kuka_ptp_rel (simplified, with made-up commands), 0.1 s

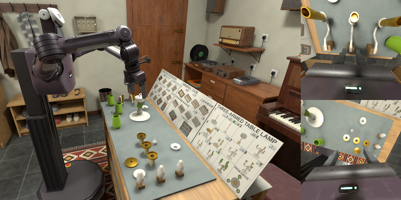R joints 144 55 -132 89 -82 29 86, 529 -362 370, 18 11 -98, 53 -85 0, 80. L joints 105 45 -127 85 -67 11 51, 528 320 115, -1 5 -100, -98 -19 0, 31. Torso joints 758. Base. Camera 450 -1202 714, 15 90 -41, 99 -16 1

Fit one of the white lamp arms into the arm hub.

L: PTP_REL {A1 -1.06, A2 -0.18, A3 -0.07, A4 -0.61, A5 0.82, A6 -0.38, A7 -0.19}
